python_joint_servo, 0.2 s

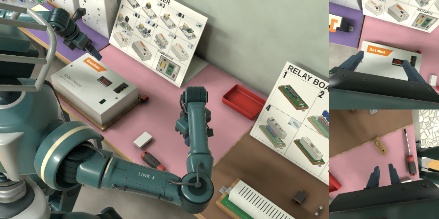R joints 73 64 -71 109 -96 96 140, 430 -307 116, 0 0 -100, -99 12 0, 26. L joints 77 58 -68 126 -112 92 64, 447 219 183, 43 -1 -90, 0 -100 1, 110. Torso joints 320. Base. Camera -229 -790 1214, 48 44 -76, 67 -74 0
right.servo_j([1.265, 1.110, -1.232, 1.895, -1.675, 1.672, 2.447])
right.gripper.move(0.026)
left.servo_j([1.350, 1.016, -1.187, 2.208, -1.949, 1.602, 1.124])
left.gripper.move(0.110)
torso.move(0.320)
base.move(0.000, 0.000, 0.000)

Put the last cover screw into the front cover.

right.servo_j([1.242, 1.184, -1.224, 1.838, -1.684, 1.650, 2.398])
left.servo_j([1.349, 1.016, -1.187, 2.207, -1.950, 1.602, 1.123])
